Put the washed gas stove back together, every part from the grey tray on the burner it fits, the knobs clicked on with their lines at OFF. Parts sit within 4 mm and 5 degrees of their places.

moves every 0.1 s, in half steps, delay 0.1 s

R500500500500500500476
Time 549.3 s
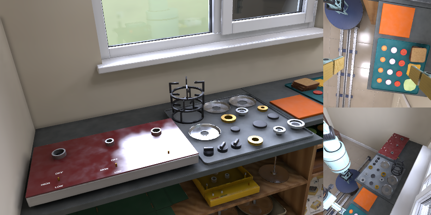C525 R718580561500600500468500595176e691399498

R487504503
R465512508
R438522516500504500500
R414530522500508500500
R400534524500514500500
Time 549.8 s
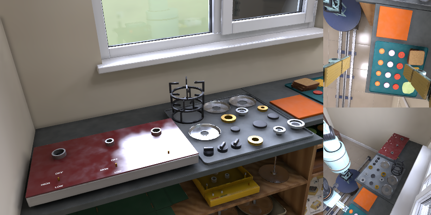C525 R707583564500600500471500596152e685400502

R393536524500518500500
R396536525501520502500
R396534525503522503500
R394534526503524503500
R394536526501524504500
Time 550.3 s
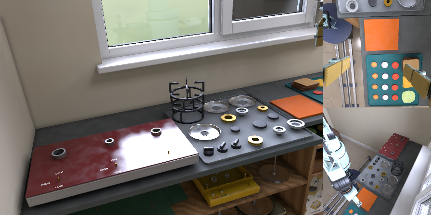C525 R682592569501600500487501599152e673404511

R394538526501522504500
R396536525503522503500
R394534526503524503500
R394534526501524504500
R397536526501522504500
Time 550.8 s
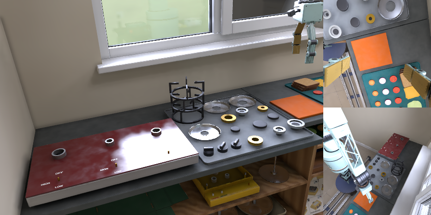C525 R655601576502600500509500600152e655411521

R394536526503522503500
R392536527503522503500
R394536526501524504500
R395536527501524504500
R396538525503522503500
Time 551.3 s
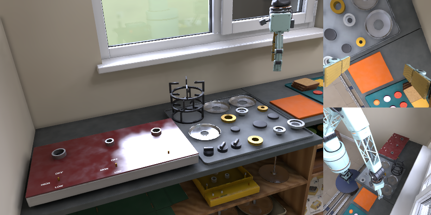C525 R628610582501600499530501596152e637420528

R396540525503520503500
R398544525503518503500
R406552524501514504500
R411560522
R433562517504504505500
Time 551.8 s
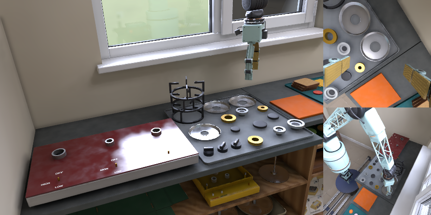C525 R602622588502600499544500590152e618432535

R461556509
R485536504
hold
hold
hold
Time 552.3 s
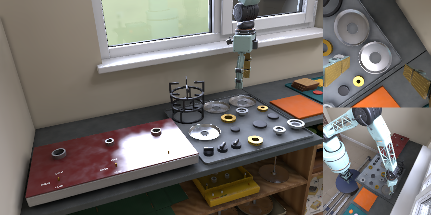C525 R595631590500600500545500589152e611441540

R502504499
R502522499
R500544497
R499574496
R498590491
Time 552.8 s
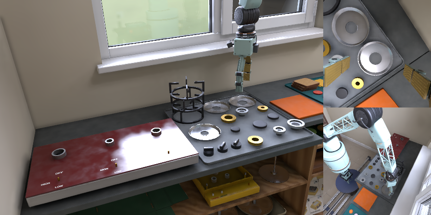C525 R595640589500600500545500589152e610447543

R501588492500500500500
R501572494
R500548497
R499532498501500502478
R500518500
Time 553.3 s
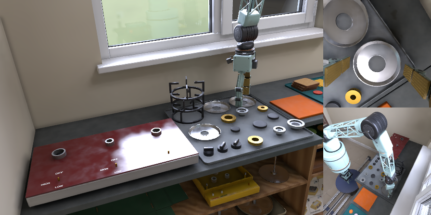C525 R595656588500600499545500589152e608460550

R500510500
hold
hold
hold
hold
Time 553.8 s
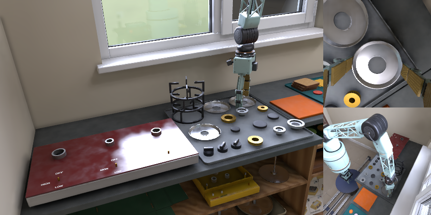C525 R595658588500600500545500589137e607462551

hold
R500496500
R500484500e499484498
R500466500e499466498
R500450500e500450497
R500446500e499448496
R500454500e499454498
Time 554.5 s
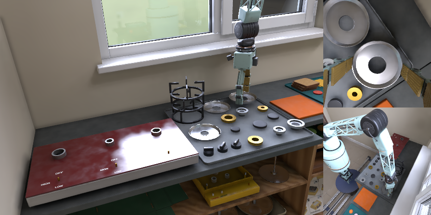C525 R595650588500600500545500589137e608456550

R500456500e498456501
R500458500e498458501
R500464500e497462503
R500480500e498478504
hold
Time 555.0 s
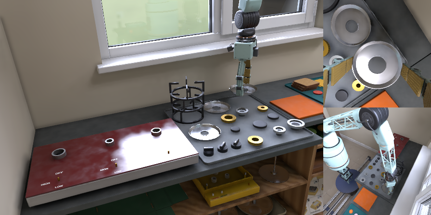C525 R595639588500600500545500589137e608444550

hold
hold
hold
hold
B506500500
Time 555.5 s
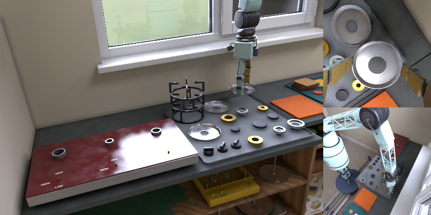C525 R595639588500600500545500589137e607443551

B518500500
B530500500
B535500500
B527500500
hold
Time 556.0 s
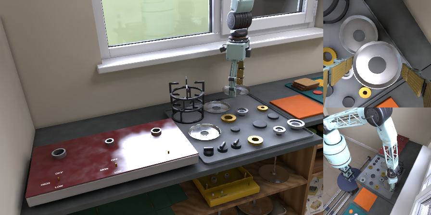C525 R584639584500600500545500589137e598443547

hold
hold
hold
hold
hold
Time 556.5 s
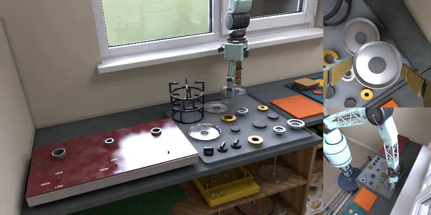C525 R583639584500600500545500589137e595443547

R491498479
R479498453
R466496424502502499500
R457496408500504497500
R454496398499506498500
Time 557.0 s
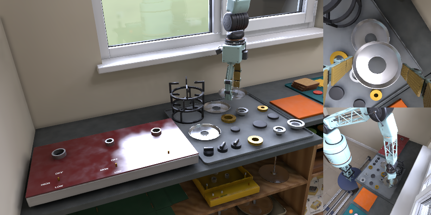C525 R576639570500600501547499588137e587440542

R451494395497506500500
R450494396496508501500
R448494397494510499500
R445496400494512499500
R441496404497514500500
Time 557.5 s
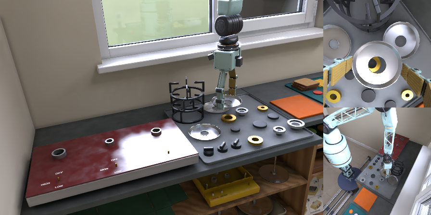C525 R564637546500600501553499585137e574436533

R434494409497514500500
R427494412499514498500
R418492420497514500500
R413492424497514500500
R407490432497512500500
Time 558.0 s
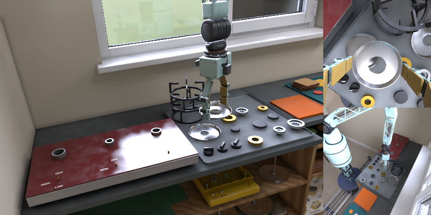C525 R547637523500600501563499577137e553434519

R401490437498512501500
R397490445498512501500
R397490451498514501500
R392488458497514500500
R384488464499512498500
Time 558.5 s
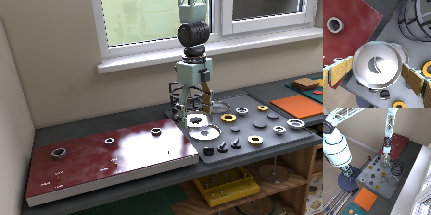C525 R524635506500600500572500569137e534433500

R382488468499512498500
R378492469501514502500
R381494467500514503500
R386496470501512504500
R388494471499514506500
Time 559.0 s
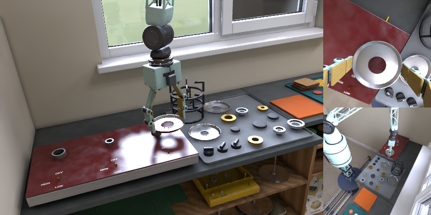C525 R495633497502600500580498560137e520434482

R386494470499514506500
R386494473500514503500
R388494471500512503500
R388496471500512503500
R388496471499514506500
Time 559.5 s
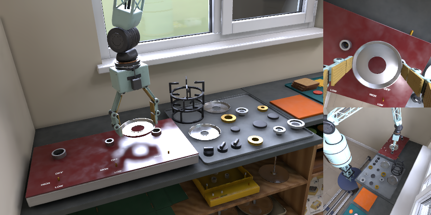C525 R466632489503600500587498550137e510439470

R386496473499514506500
R389496473501512504500
R386494473501512504500
R388494471501514504500
R389496473501512504500
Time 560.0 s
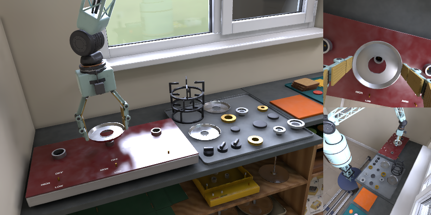C525 R437630482502600500592498539137e501449459

R389498473499510506500
R386500473499508506500
R389506473
R392518473501504504500
R400532477
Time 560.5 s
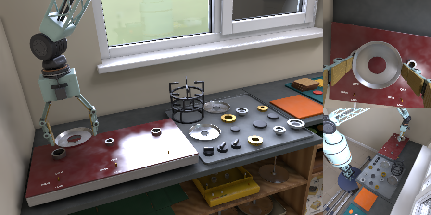C525 R406630474503600499595497531137e490470449

R428542485
R460544492
R484528500
hold
R503500503
